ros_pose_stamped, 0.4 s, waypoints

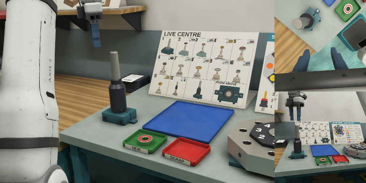R 530 289 299, 0 0 -100, -61 -79 0, 48. Base. Camera -130 -379 446, 75 58 -32, 60 -80 -6
pose: {position: {x: 0.5300, y: 0.2887, z: 0.2991}, orientation: {x: 0.946, y: -0.324, z: 0.001, w: 0.002}}
gripper: {position: 0.0478}
base: {forward: 0.0000, left: 0.0000, turn_left: 0.000}

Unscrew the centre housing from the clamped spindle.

pose: {position: {x: 0.5314, y: 0.2887, z: 0.2985}, orientation: {x: 0.946, y: -0.324, z: 0.000, w: 0.002}}
base: {forward: 0.0494, left: 0.0000, turn_left: 0.000}
